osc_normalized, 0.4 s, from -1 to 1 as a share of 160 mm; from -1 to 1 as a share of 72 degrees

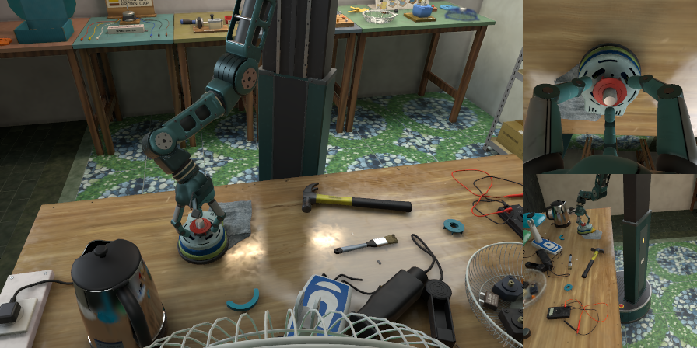R 435 -41 82, -4 0 -100, 10 -100 -1, 62, tips 0 -39 152, 34 20 152, -34 20 152. Base. Camera 1024 409 766, -73 -34 -59, -42 91 0

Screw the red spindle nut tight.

[0.001, 0.005, 0.013, 0.025, -0.003, 0.655, 0.16, 0.000, 0.000, 0.000, 0.000, 0.000, 0.000, 0.000, 0.000, 0.000, 0.000, 0.000, 0.000]
